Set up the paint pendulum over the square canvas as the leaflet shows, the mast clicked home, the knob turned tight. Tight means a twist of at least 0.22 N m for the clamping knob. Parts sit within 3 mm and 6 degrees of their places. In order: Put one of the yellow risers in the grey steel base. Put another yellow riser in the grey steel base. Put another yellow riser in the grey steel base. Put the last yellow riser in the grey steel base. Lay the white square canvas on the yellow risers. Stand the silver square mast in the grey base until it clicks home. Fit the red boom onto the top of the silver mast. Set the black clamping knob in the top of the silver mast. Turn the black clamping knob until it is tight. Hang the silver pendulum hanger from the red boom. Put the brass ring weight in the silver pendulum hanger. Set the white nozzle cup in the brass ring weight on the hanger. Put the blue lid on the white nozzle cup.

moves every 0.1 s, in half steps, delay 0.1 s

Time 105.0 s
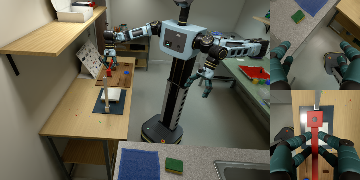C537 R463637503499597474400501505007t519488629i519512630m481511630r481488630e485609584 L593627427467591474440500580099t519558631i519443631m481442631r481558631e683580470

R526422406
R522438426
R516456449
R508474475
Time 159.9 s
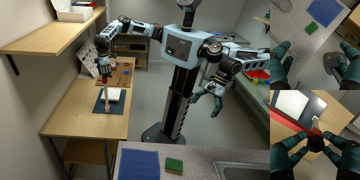C537 R458635473500600500567500426031t519477631i519524631m481524631r481477631e485575545 L591627392466591474440500580099t519558631i519443631m481442631r481558631e681579435

R502500504500360502500
R502500504500360502500
R502498504500360502500
R500498504500360502500
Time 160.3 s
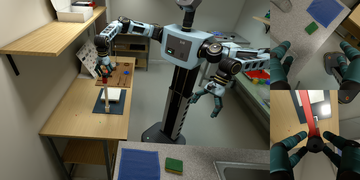C537 R458635473500600500600500494031t519477631i519524631m481524631r481477631e484575545 L591627392466591474440500580099t519558631i519443631m481442631r481558631e681579435

R500500502500360500500
R500500502500360500500
R500500504500360500500
R502500504500360502500
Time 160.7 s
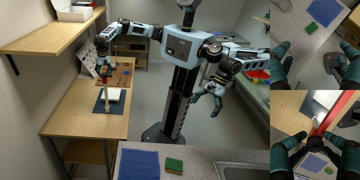C537 R458635472500600500575500566031t519477631i519524631m481524631r481477631e484578545 L591627392466591474440500580099t519558631i519443631m481442631r481558631e681579435

R502498504500360502500
R502498504500360502500e500502498
R500498504500360500500
R500500504500360500500
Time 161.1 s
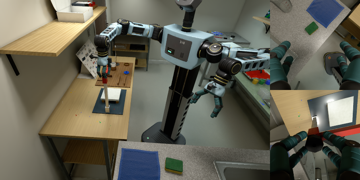C537 R458635473500600500507500600031t519477631i519524631m481524631r481477631e484578545 L591627392466591474440500580099t519558631i519443631m481442631r481558631e681579435

R500500504500360500500
R500500504500360502500
R500498502498360502500
R502498502500360500500
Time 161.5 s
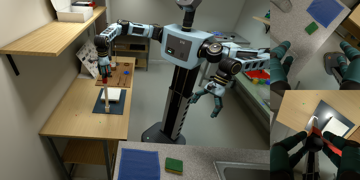C537 R458635473500600500435500576031t519477631i519524631m481524631r481477631e483580545 L591627392466591474440500580099t519558631i519443631m481442631r481558631e681579435

R500498504500360500500
R500498504500360500500
R500500504500360500500
R502500504500360500500e502498498
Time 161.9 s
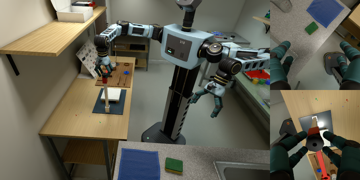C537 R458635473500600500400500508031t519477631i519524631m481524631r481477631e483581545 L591627392466591474440500580099t519558631i519443631m481442631r481558631e681579435

R502500504500360502500
R502498502500370502500t499504500i500491500m500490500r500509500
R500498502500390500500
R500498504500420500500i500496500m500494500r500504500
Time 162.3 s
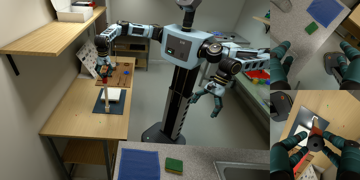C537 R458635472499600500420499440024t518480631i519520631m481519631r481482631e483581545 L591627392466591474440500580099t519558631i519443631m481442631r481558631e681579435

R500500504500454500500t500504500i500502500m500501500r500504500
Rt500504501i500502500
hold
Rt500503499i500493498m500494498r500505498
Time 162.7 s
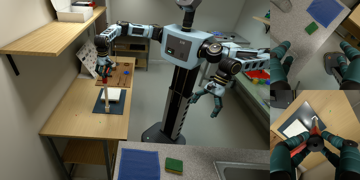C537 R458635473500600500434500425021t518483631i519521631m481519631r481485631e483581546 L591627392466591474440500580099t519558631i519443631m481442631r481558631e681579435

Rt500509496i500482494m500483494r500515494
Rt500510495i500480493m500481493r500516493
Rt500511495i500481492m500480492r500517492
R502498504500512500500t500514494i500478490m500477490r500521489
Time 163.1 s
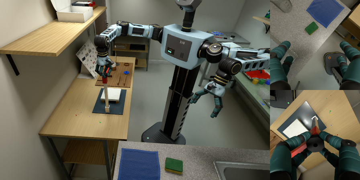C537 R458635472500600500434500425014t519485630i519516630m481515630r481488630e483581546 L591627392466591474440500580099t519558631i519443631m481442631r481558631e681579435

R502498504500534500500i500479490m500478490
R502498504500568500500m500479490
R502498504500604498500t500513494r500520490
R502498504498630498500
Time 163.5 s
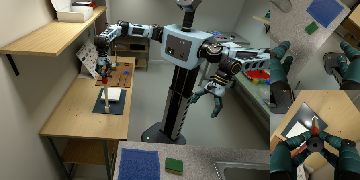C537 R458635472500600500415500448013t519486630i519515630m481514630r481489629e483581545 L591627392466591474440500580099t519558631i519443631m481442631r481558631e681579435

R500498504498644500500t499514493i500477489m500477488r500522488
R500496504498648500500t499516492i500474486m500474486r500525485
R500496504500650500500t499519491i500471484m500471484r500528483
R500496504500652498500t499520490i500470483m500470483r500529482e504490496
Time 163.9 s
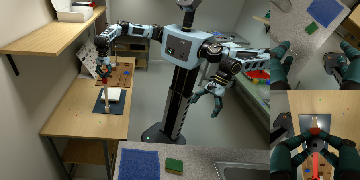C537 R458635472500600500403500526013t519486629i519515630m481514630r481489629e483581545 L591627392466591474440500580099t519558631i519443631m481442631r481558631e681579435

R500496504498652498500i500470482m500470482r500530481
R500496504498652500500
R500496504498650500500
R500496506500650500500
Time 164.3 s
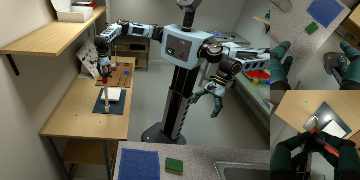C537 R458635472500600500454500589012t519486629i519514630m481513629r481489629e483579545 L591627391466591474440500580099t519558631i519443631m481442631r481558631e681579435

R500496506500652500500i500471483m500471483r500529482
R500496506500652500500e504490496
R500496506498652500500
R500496506498634500500
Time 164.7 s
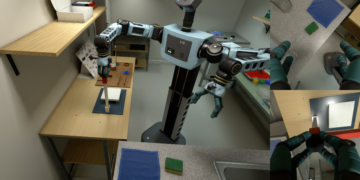C537 R458635472500600500536500593012t519486629i519514630m481513629r481489629e484578545 L591627391466591475440500580099t519558631i519443631m481442631r481558631e681579435

R500496506498604500500
R500496506500576500500
R501496508500560500500
R501496508500554500500
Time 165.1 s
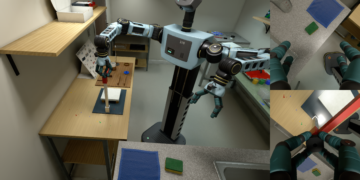C537 R458635472500600500577500564012t519486629i519514630m481513629r481489629e484578545 L591627391466591474440500580099t519558631i519443631m481442631r481558631e681579435

R501496508500550500500
R501496508500550500500
R501496508500550500500
R501496508500550500500e503492494
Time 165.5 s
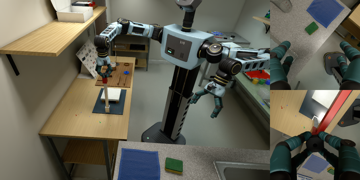C537 R458635472500600500592500539012t519486629i519514630m481513629r481489629e484577545 L591627391466591475440500580099t519558631i519443631m481442631r481558631e681579435

R501496508500550500500
R501496508500550500500
R501496508500550500500t499519491i501471484r501529482
R501496508500566500500
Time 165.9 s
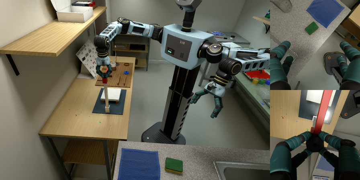C537 R458635472500600500599500512012t519486629i519514630m481513630r481489629e484576545 L591627391466591474440500580099t519558631i519443631m481442631r481558631e681579435

R503496508500596500500
R503496508500624500500
R503496508500640500500
R503496508498648500500
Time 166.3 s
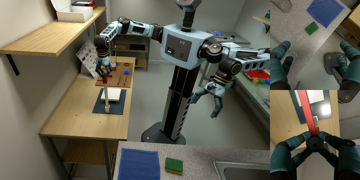C537 R458635472500600500589500454012t519486629i519514630m481513630r481489629e484575545 L591627391466591475440500580099t519558631i519443631m481442631r481558631e681579435

R503496508498650500500e505486494
R503496508500638498500e507486491
R502496506500616498500
R502496506500584498500t500510496i501485493m501484492r501516492
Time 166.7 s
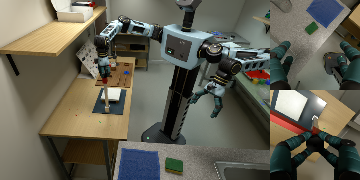C537 R458635472500600500532500405012t519486629i519514630m481513630r481489629e485573545 L591627391466591474440500580099t519558631i519443631m481442631r481558631e681579435

R502496506500550500500t500501500i500500499m500501500r500499500
R502496506500526500500t500498500i500502500m500502500r500498500
R504498506500512500500t500496500i500503500m500504500r500496500
R502498504500494500500t500493500i500505500m500505500r500492500
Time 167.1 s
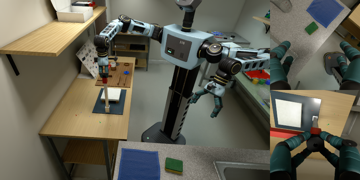C537 R458635472500600500509500400018t519484630i519518630m481517630r481487630e486572544 L591627392466591474440500580099t519558631i519443631m481442631r481558631e681579435

R502498504500468500500t499492501i500506501m500507501r500489501
R502500504500436500500t499495501i500506501m500507501r500489501
R502500504500402500500i500503501m500504501r500494501
R500500504500380500500m500501500r500498500
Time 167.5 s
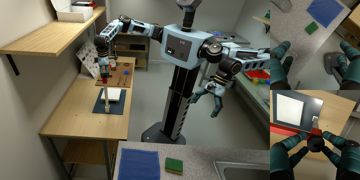C537 R458635473500600500536500407031t518477631i519523631m481524631r481476630e485573544 L591627392466591474440500580099t519558631i519443631m481442631r481558631e681579435

R500500504500366502500r500501500
R500500504500362502500
R500498504500360502500r500501501
R502498502500360500500
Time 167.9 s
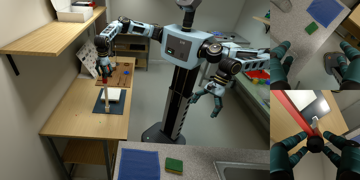C537 R458635473500600500590500457031t518477631i519524631m481523631r481477631e484575545 L591627392466591474440500580099t519558631i519443631m481442631r481558631e681579435

R500500502500360500500
R500500502500360500500e500506496
R500500504500360502500
R502498504500360502500
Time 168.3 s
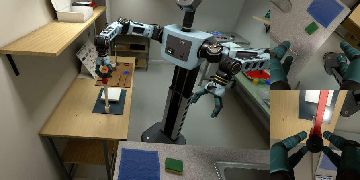C537 R458635472500600500595500533031t518477631i519524631m481523631r481477631e484577545 L591627392466591474440500580099t519558631i519443631m481442631r481558631e681579435

R502498504500360502500
R502498504500360500500
R500500504500360500500
R500500504500360500500
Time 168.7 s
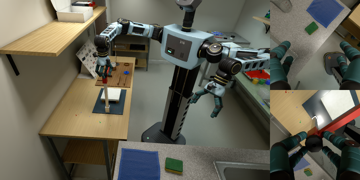C537 R458635473500600500544500590031t518477631i519524631m481523631r481477631e484578545 L591627392466591474440500580099t519558631i519443631m481442631r481558631e681579435

R500500504500360500500
R500498504500360500500
R500498504500360502500e500502498
R500498502498360502500
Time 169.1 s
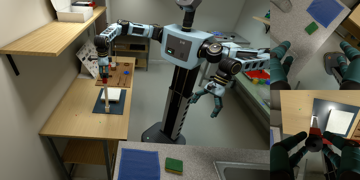C537 R458635473500600500469500595031t518477631i519524631m481523631r481477631e483580545 L591627392466591474440500580099t519558631i519443631m481442631r481558631e681579435

R502500504498360500500
R500500504500360500500
R500500504500360500500
R500498502500360502500
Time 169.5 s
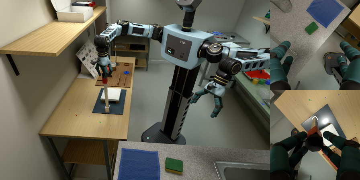C537 R458635473500600500411500546031t518477631i519524631m481523631r481477631e483580545 L591627392466591474440500580099t519558631i519443631m481442631r481558631e681579435

R500498502500360502500
R502498504500360500500
R502500504500360500500
R502500504500370500500t500504501i500495500m500496501r500506500e502498498
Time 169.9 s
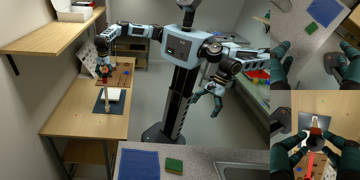C537 R458635473500600500405500470031t518477631i519524631m481523631r481477631e483582546 L591627392466591474440500580099t519558631i519443631m481442631r481558631e681579435

R500500502500390500500
R500498502500420500500t500505500i500495500m500496500r500506500
R500498504500454500500t500506500i500494500m500494500r500505500
Ri500494500m500494500r500504500
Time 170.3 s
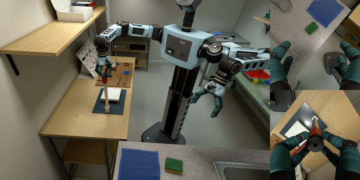C537 R458635472500600500432500427021t518482631i519519631m481519631r481483631e483581545 L591627392466591474440500580099t519558631i519443631m481442631r481558631e681579435

Rt500507497i500489496m500488496r500511496
Rt500513494i500480491m500480491r500520491
hold
R502498504500504500500t500510496i500485493m500485493r500514494
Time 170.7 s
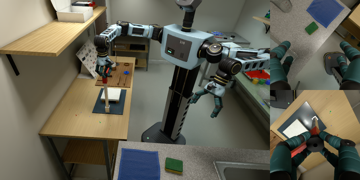C537 R458635472500600500434500425013t519485630i519515630m481515630r481488630e483581546 L591627391466591474440500580099t519558631i519443631m481442631r481558631e681579435

R502498504500524500500m500485493
R502498504500550500500t500510496i500484493m500484493r500514494
R500498504500586500500m500483493
R500498504500618500500t500511496i500483493r500515493
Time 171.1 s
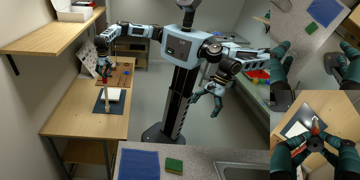C537 R458635472500600500419500441013t519486630i519515630m481515630r481488630e483581545 L591627392466591474440500580099t519558631i519443631m481442631r481558631e681579435

R500498504500638500500t500512495i500482492m500482492r500517492
R502496504498648500500t499513494i500479490m500479490r500519490
R500496504498650500500t499515493i500477488m500477488r500521489
R500496504498650500500i500476488m500476488r500522488
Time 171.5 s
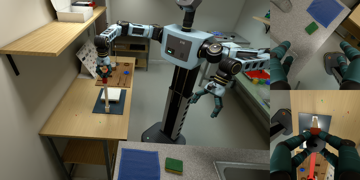C537 R458635472500600500401500516013t519486630i519515630m481514630r481488630e483581545 L591627392466591474440500580099t519558631i519443631m481442631r481558631e681579435

R500496504500650500500t499516493i500475487m500476487r500523488
R500496506500652500500m500475487e504488496
R500496506500652500500r500524487
R500496506498652500500r500523487
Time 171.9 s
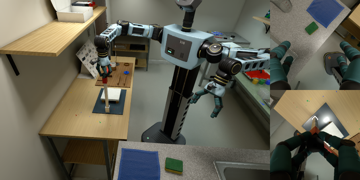C537 R458635472500600500445500584012t519486630i519514630m481514630r481488630e483580545 L591627391466591474440500580099t519558631i519443631m481442631r481558631e681579435

R500496506498650500500
R500496506498646498500
R500496506500620498500
R500496506500590500500
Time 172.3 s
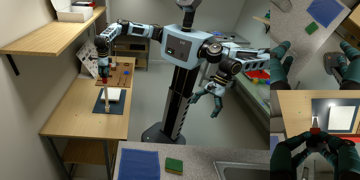C537 R458635472500600500522500598012t519486630i519514630m481514630r481488630e484579546 L591627391466591474440500580099t519558631i519443631m481442631r481558631e681579435

R500496506500566500500
R500496506500556500500
R500496506500552500500m501476487r501523488
R500496506500550500500
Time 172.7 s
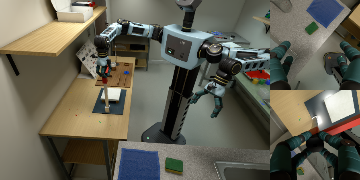C537 R458635472500600500554500584012t519486630i519514630m481514630r481488630e484578545 L591627391466591474440500580099t519558631i519443631m481442631r481558631e681579435

R500496506500550500500
R500496506500550500500e504492496
R501496508500550500500
R501496508498550500500
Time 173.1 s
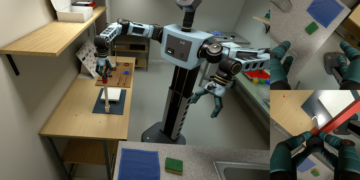C537 R458635472500600500575500566012t519486630i519514630m481514630r481488630e484577545 L591627391466591474440500580099t519558631i519443631m481442631r481558631e681579435

R501496508498550500500
R501496508500554500500
R501496508500580498500
R500496506500610498500
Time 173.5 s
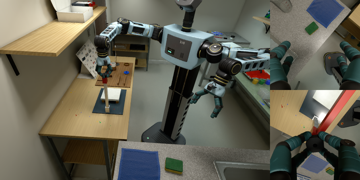C537 R458635472500600500592500539012t519486630i519514630m481514630r481488630e484577545 L591627391466591474440500580099t519558631i519443631m481442631r481558631e681579435

R500496506500636498500i501476488m501476487r501522488
R503496508500646500500
R503496508500650500500e505486494
R502496506500652500500
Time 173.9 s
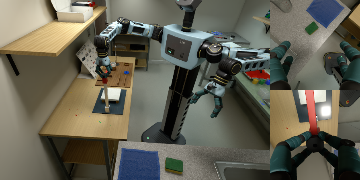C537 R458636472500600500594500465012t519486630i519514630m481514630r481488630e484576545 L591627391466591474440500580099t519558631i519443631m481442631r481558631e681579435

R502496506500652500500
R502496506498646500500i501476487m501474486r501522488
R502496506498614500500t500518491i501476487m501473485r501522488
R502498504500482500500
